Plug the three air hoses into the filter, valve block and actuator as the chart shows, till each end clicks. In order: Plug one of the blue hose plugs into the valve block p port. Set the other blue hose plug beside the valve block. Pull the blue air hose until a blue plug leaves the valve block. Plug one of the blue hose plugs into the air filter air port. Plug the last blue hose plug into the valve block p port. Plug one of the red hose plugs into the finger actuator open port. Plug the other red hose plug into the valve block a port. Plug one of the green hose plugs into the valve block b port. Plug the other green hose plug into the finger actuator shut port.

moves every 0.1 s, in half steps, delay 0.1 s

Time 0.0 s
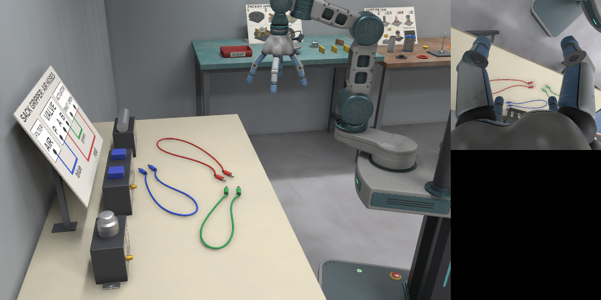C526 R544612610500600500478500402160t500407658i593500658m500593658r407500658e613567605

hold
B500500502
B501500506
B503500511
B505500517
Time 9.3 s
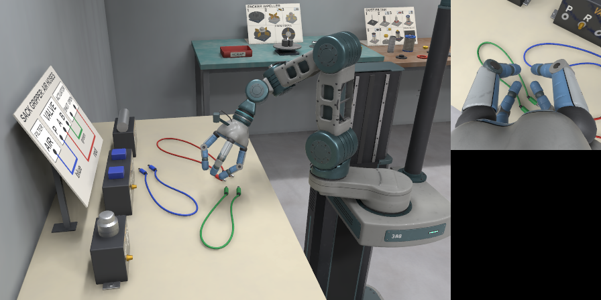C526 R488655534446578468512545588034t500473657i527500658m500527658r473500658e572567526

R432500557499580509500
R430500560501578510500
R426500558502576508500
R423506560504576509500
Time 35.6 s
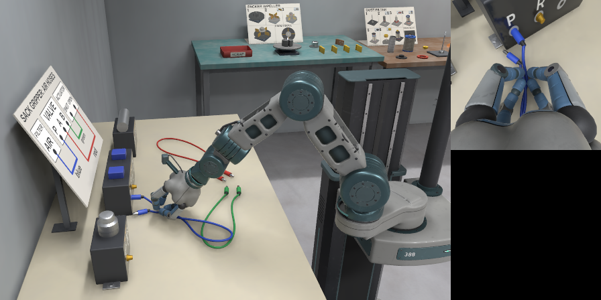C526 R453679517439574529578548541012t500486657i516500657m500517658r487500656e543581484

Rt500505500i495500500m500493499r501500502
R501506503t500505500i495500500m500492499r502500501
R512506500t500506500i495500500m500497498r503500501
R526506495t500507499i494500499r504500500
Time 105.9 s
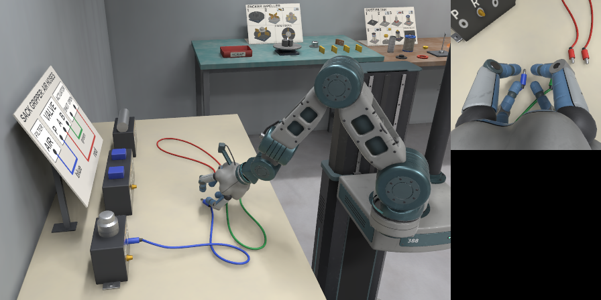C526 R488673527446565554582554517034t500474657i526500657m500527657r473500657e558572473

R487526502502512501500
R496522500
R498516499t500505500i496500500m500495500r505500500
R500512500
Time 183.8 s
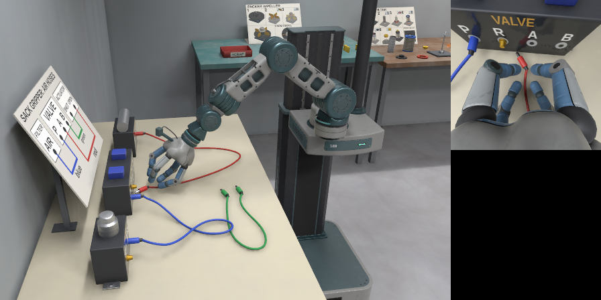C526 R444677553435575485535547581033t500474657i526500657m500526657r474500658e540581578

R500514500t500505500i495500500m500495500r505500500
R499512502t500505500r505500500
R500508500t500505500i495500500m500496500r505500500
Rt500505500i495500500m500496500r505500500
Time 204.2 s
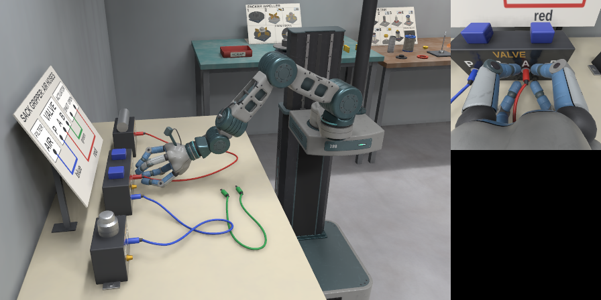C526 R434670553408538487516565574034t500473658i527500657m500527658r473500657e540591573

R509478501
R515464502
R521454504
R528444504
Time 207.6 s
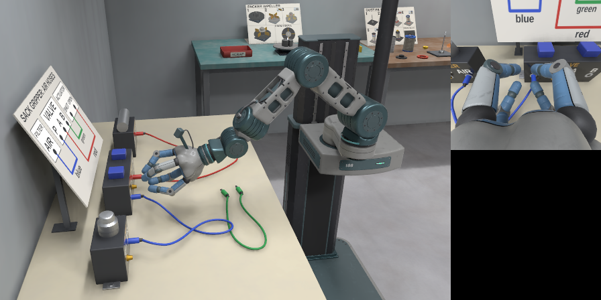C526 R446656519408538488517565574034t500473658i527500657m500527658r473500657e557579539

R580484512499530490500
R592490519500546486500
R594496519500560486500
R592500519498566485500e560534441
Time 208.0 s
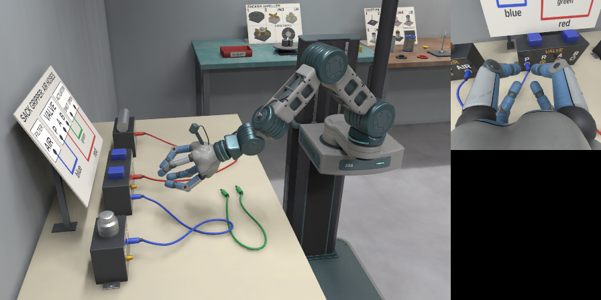C526 R463653523411545509539564567034t500473658i527500657m500527658r473500657e571576531

R585504518496570483500e553568446
R586510521494572482500e537580452
R586518521492570483500e511576452
R583524521488570485500e491566454
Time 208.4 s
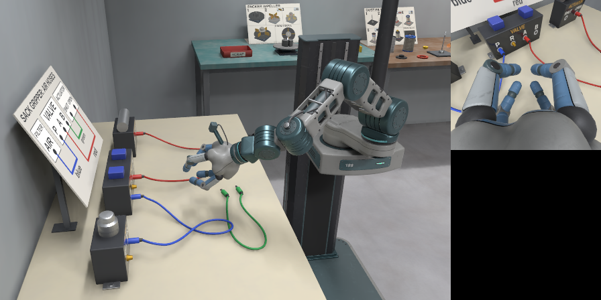C526 R482655528431556547572559536034t500473658i527500657m500527658r473500657e579590521

R584532524489566488500e478564456
R581542522489560488500e477560469
R560548516491542492500e482556479
R536542511496524495500e492546490
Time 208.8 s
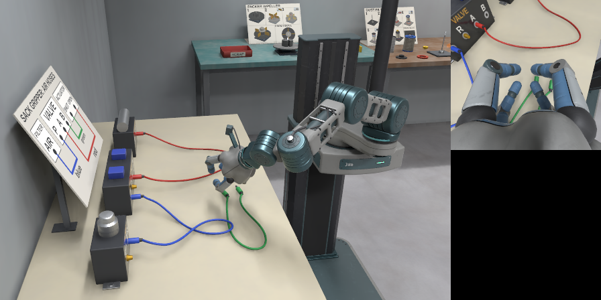C526 R498661532458565564584555499034t500473658i527500657m500527658r473500657e577599516

R516524508e494528494
hold
hold
hold
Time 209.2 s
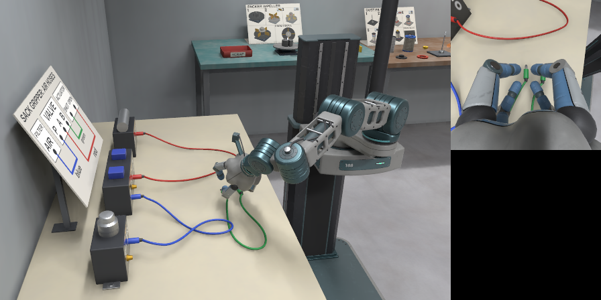C526 R503667534466566567584553490034t500473658i527500657m500527658r473500657e576606515

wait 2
R501500498
hold
R501500498
hold
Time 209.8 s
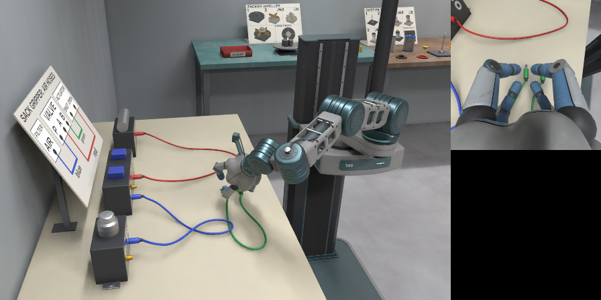C526 R503667534467567567584553490034t500473658i527500657m500527658r473500657e576606515

hold
R494508513
R487518525498502499500
R484530533496502500500
R484538533494502499500
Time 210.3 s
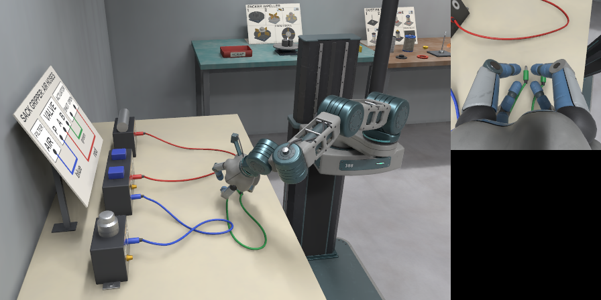C526 R501669537467567566584552488034t500473658i527500657m500527658r473500657e575608517

R490536524
R494530513
R498522503
R500516500t500505500i495500500m500495500r505500500
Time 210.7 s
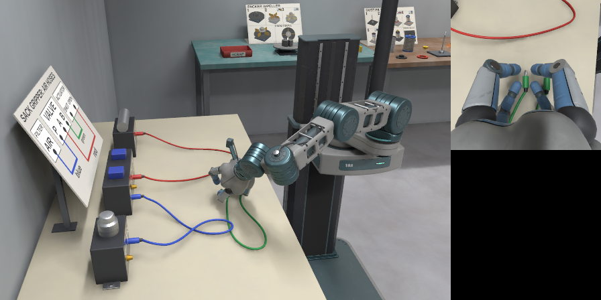C526 R500676541468569565585551487034t500473658i527500657m500527658r473500657e574613520

R500512500e501520498
R500508500t500505500i495500500m500495500r505500500
R500506500t500505500i495500500m500498500r499500500
Rt500505500i495500500m500501500
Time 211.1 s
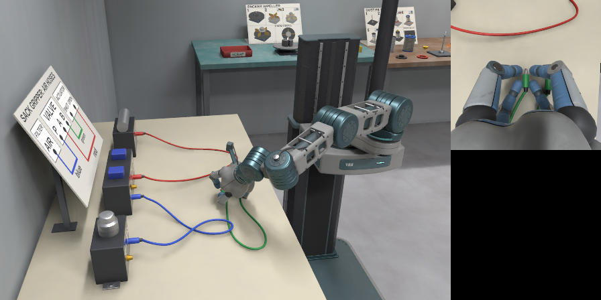C526 R500678541468569565585552487023t500479658i522500657m500521657r478500657e574616520

Rt500505500i495500500r498500500
Rt500505500i495500500
Rt500505500i495500500r498500501
R500504500t500505500i495500500
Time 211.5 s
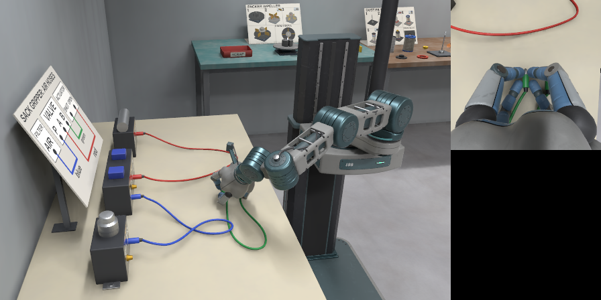C526 R500678541468569565585552487017t500485658i516500657m500521657r478500656e574616520

Rt500506500i495500500
Rt500506500i495500500
Rt500506500i495500500
Rt500507499i494500499
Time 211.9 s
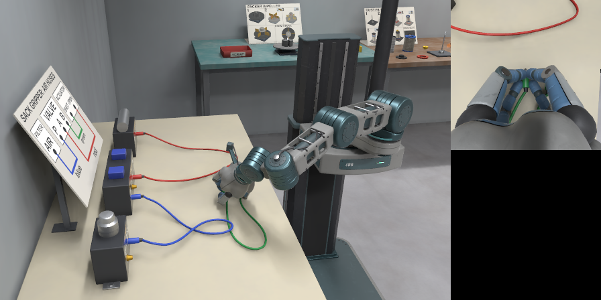C526 R500678541468569565585552487012t500490658i512500658m500521657r478500656e574616520

Rt500508499i492500499
Ri491500498
Ri490500498
Rt500511494i488500493m500495498r504500498
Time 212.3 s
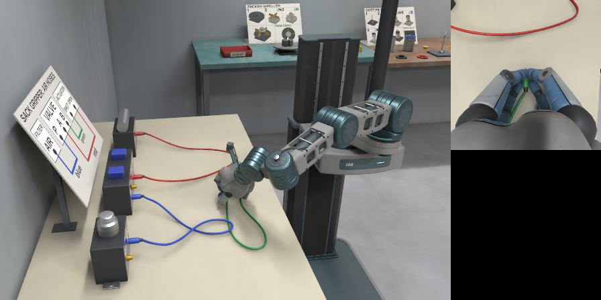C526 R500678541468569565585552487010t500492661i512500661m500521657r478500656e574616520

Rt500518489i476500485m500484492r516500493
Rt500525484i466500476m500474486r526500486
Rt500526483i465500475m500472484r527500485
Ri465500475
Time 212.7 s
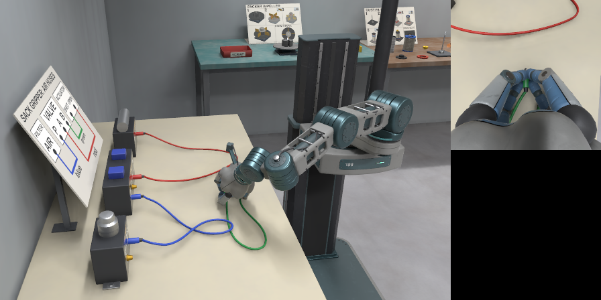C526 R500679541468569565585552487006t500494660i510500660m500519656r481500656e574616520

hold
hold
R500494500
R500484500
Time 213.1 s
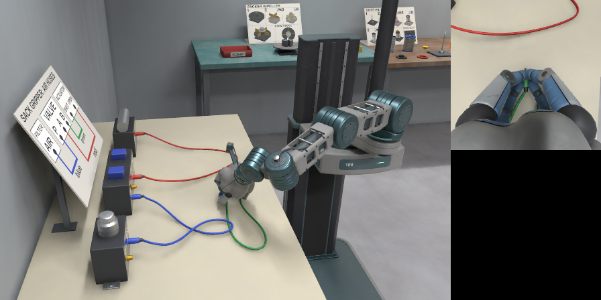C526 R500679541468569565585552487006t500494659i510500660m500519656r481500656e574616520

R499472502t500522486i468500479m500477487r522500488
R498464503t500519489i473500483m500482491r517500491
R482468510500496500500
R463476517502492501500
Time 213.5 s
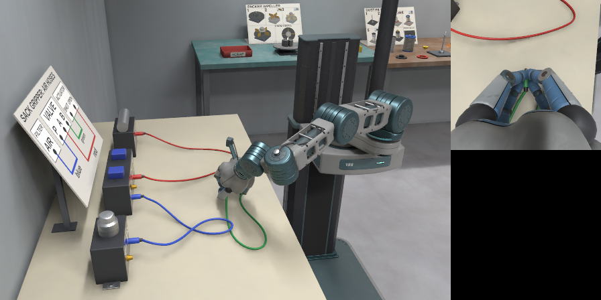C526 R499673541468569565585552487006t500494660i510500660m500519656r481500656e574612520

R451484526503484499500m500481490
R444484529502478501500
R446486530502474504500t500520488i471500482m500480489r519500490
R450490528502470504500t500522486i469500479m500477487r522500488
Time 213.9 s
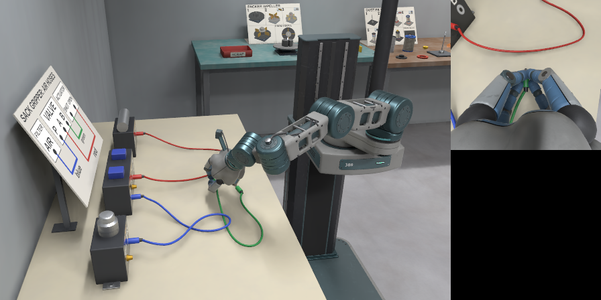C526 R490669546461568562586552496006t500494660i510500660m500519656r481500656e572610524

R454492525503470502500t500524484i466500476m500474485r524500486
R456492525502470504500t500525484i465500475m500473484r525500485
R457496523502470504500
R459496524502468504500m500474484
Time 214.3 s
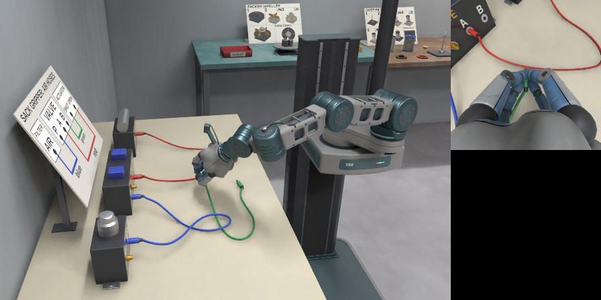C526 R478667552446566553583553518005t500494659i510500660m500518656r481500656e574609535

R459496524502468504500r525500485
R460496522501468506500
R461498521501470506500
R463500522501470506500
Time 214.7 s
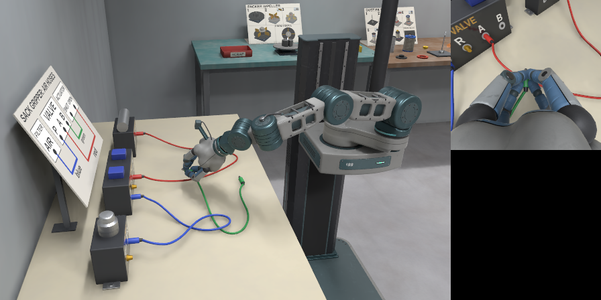C526 R469667557434563541575555537005t500494659i510500660m500518656r481500656e576608546

R462500523502468504500
R460500522501468503500
R460500522500468504500
R460502520500468504500e489486548
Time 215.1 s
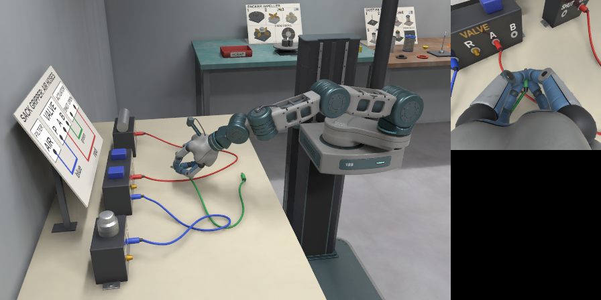C526 R460667561425561526564556553005t500495659i510500660m500518656r481500656e575607556

R460502522500468504500e478482543
R458502521500470504500e476488539
R458504521500470504500e472492537
R460506520500468504500e465498537
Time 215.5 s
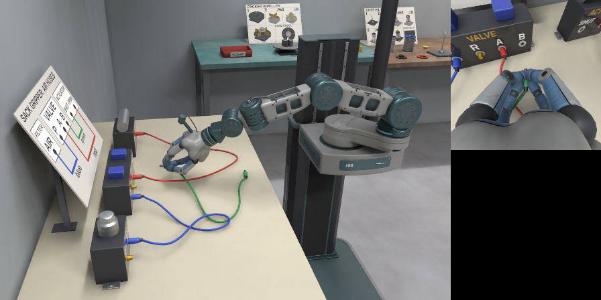C526 R451667565420559510549557566005t500495659i510500660m500518656r481500656e570605564

R455508519500468504500e459506536
R453510518498470503500e451516533
R458512511498476503500e455514524
R466510505498484503500e461508513
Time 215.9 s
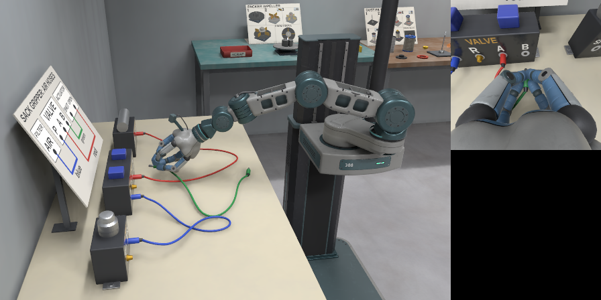C526 R441669569418557492533558574004t500495659i510500660m500518656r482500656e561607570

R483508501e475502506
R494504501
Rt500519489i472500482m500481490r517500491
Rt500518489i473500483m500482490
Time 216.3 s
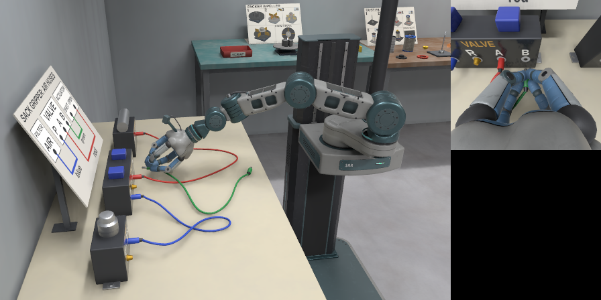C526 R438670569418556488529559576004t500495659i511500660m500518656r482500656e558607570

R498500499
R488498497501498498500r517500491
R477498495500498496500
R473498495501500494500
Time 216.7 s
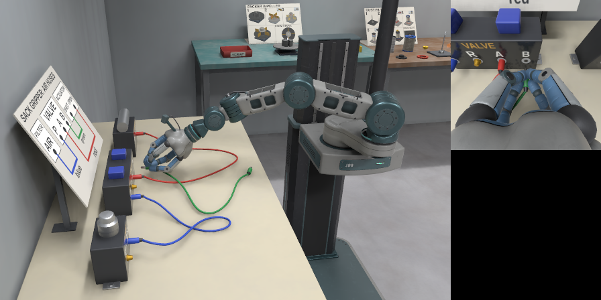C526 R436670569418556488529558576005t500494659i511500660m500518656r481500656e557607570

R476496497501500494500
R487496499
R494498501
hold
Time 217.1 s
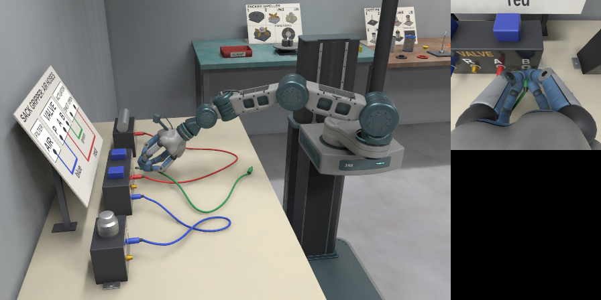C526 R432670568420559488531557576005t500494659i511500660m500518656r481500656e552608569

hold
R498500499
R496498500
R494498499
R489500498
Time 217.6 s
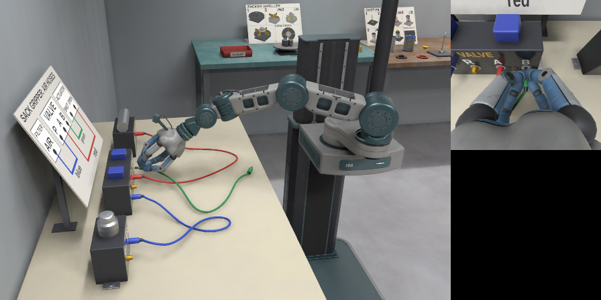C526 R432669568420559488531557576005t500494659i511500660m500518656r481500656e551608569

R488500497
R487498499
R488498497t500515489m500483491
R487498499i472500481m500482490r518500490
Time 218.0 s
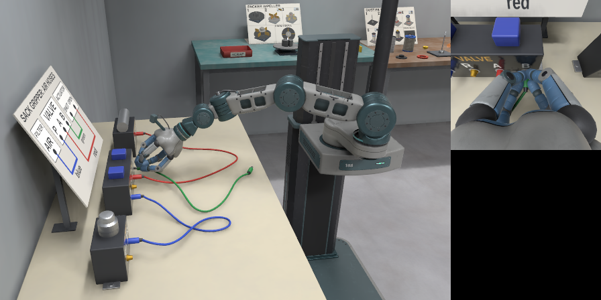C526 R429669567421559488531557576003t500494659i511500660m500516655r483500655e549609568

R487500499t500520488i471500481m500484491r517500491
R488502497t500521488i470500480m500483490r518500490
R489502498t500518488i470500480
Rt500519487i469500479m500488493r515500491
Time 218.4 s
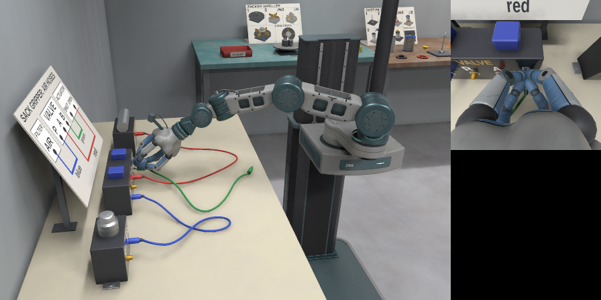C526 R428669567421560488531557576000t500494659i510500659m500509651r488500653e548609568

Rt500519486i468500478m500487492r516500490
Rt500520486i467500477m500486491r517500490
Rt500521486i466500476r517500489
R497498498
R504494500t500501500i496500498m500507506r495500505
R518488502
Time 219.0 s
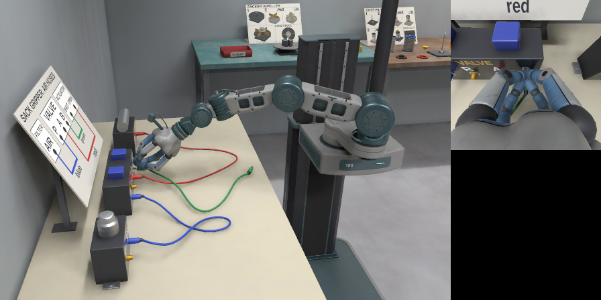C526 R429668567420559488531557576000t500493658i511500660m500509652r488500653e549608568

R527488505t500492499i506500498m500508505
R524492503500500504500t500482500i515500498m500514503r488500502
R515500502497500508500t500480500i514500498m500512501e524506508
R511504502498500515500t500488500i510500499
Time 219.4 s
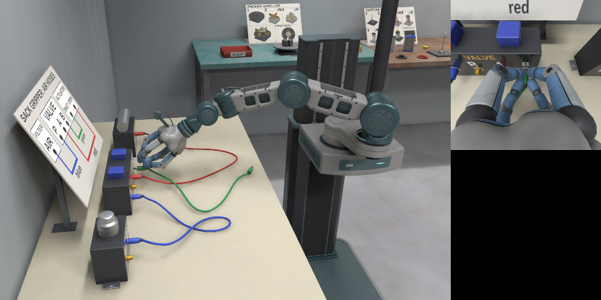C526 R433666568419557487529558576026t500477659i522500658m500522658r477500658e554607569

R510508504496500521500
R508510503497500524500
R505512503497502524500e507512507
R502510501498502518500e496504502
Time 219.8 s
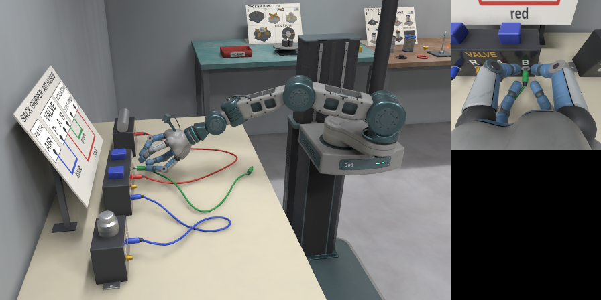C526 R434668568411545487520563575034t500473658i526500658m500526657r473500658e557610571

R500510500498500511500e496502502
Re496504502
R502502501499500502500
hold
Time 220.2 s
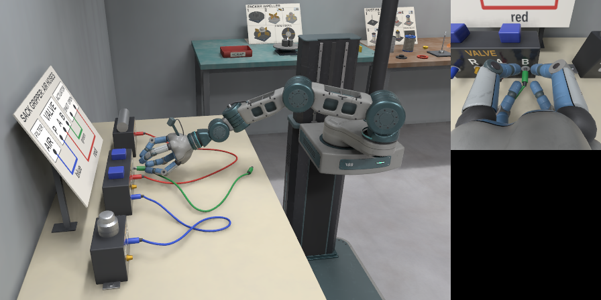C526 R435669569408538486516566574034t500473658i526500658m500526657r473500658e557611572

hold
hold
R501508498t500502500i499500500r502500500
R504514498t500505498i494500498m500494498r507500497e497498498
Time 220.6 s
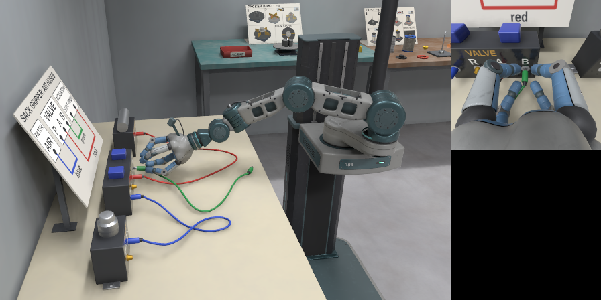C526 R435670569408538486516566574034t500474658i526500658m500526657r474500658e557611572

Rt500506500i495500500m500495500r505500500e494494499
R503502499t500505500i495500500m500490500r505500500
Rt500504501i497500501m500497501
Rt500505500i496500500m500496500r504500500
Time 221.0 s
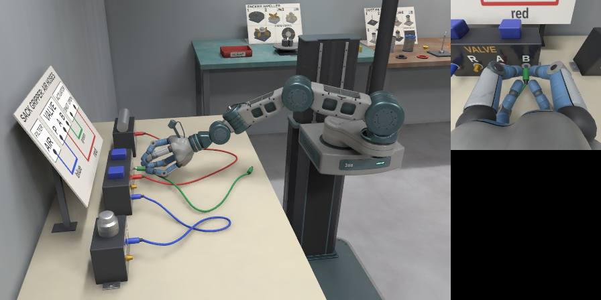C526 R435671568408538486516566574019t500480658i521500657m500519657r480500657e557610571

Rt500505500i495500500m500497500r505500500
Rt500505498i492500497m500492497r508500497
Rt500512493i482500490m500480490r519500490
R498500499t500499500i499500501m500498500r502500500
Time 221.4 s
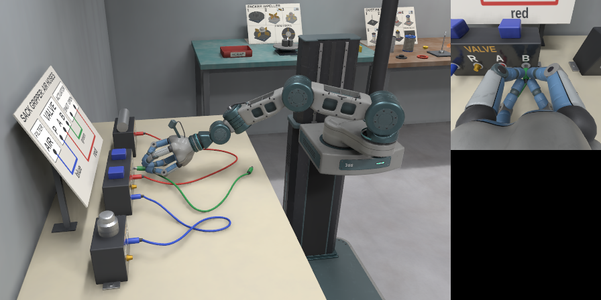C526 R435671568408538486516566574008t500488655i512500655m500515657r484500657e557610572

R497500498t500497502i504500503r501500501
R496500500e491496499
R496500500r503500500e489490498
R496500500r503500499e491492499
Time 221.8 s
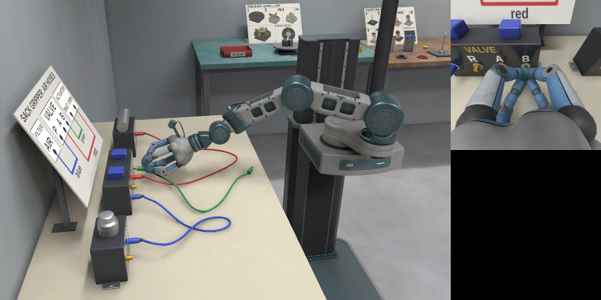C526 R435671568408538487516566574012t500485657i515500657m500516658r483500658e556610571

R494498499e491500499
R488496500e492498497
R484500499
R480496497r502500499
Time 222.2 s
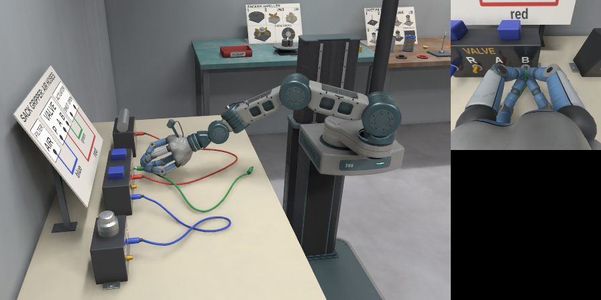C526 R434670568409538486516566574012t500485657i515500657m500516658r484500658e554608571

R480498497
R480500497
R476502497
R476502497
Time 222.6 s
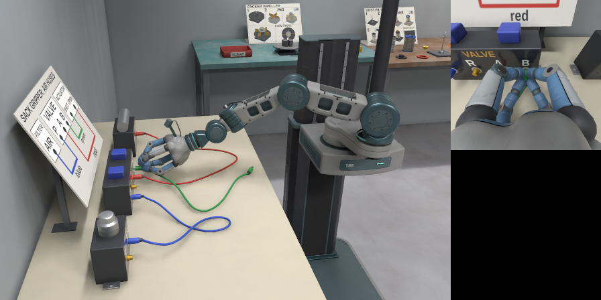C526 R432670568409539486517566574013t500485657i515500657m500516657r484500657e552609571

R476502497m500498500r502500500
hold
hold
hold
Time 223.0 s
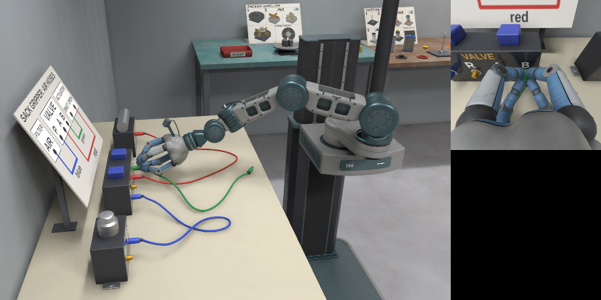C526 R431670568409539486517566574013t500485657i515500657m500516658r484500657e552609570

R491504499t500494500i507500500m500504500r496500500
R497504501t500489500i511500500m500511500r489500500
R502504501501502503500m500512500r488500501
R504504500m500511500r488500501
R504502500m500503500r491500501
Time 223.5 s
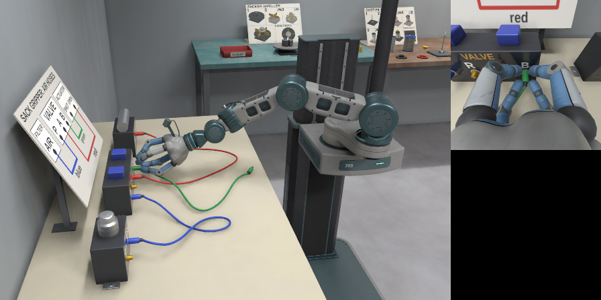C526 R431670568408538487516566574032t500475657i525500657m500526658r476500657e552609570

hold
R502502497m500498500
R502502497
R503500499
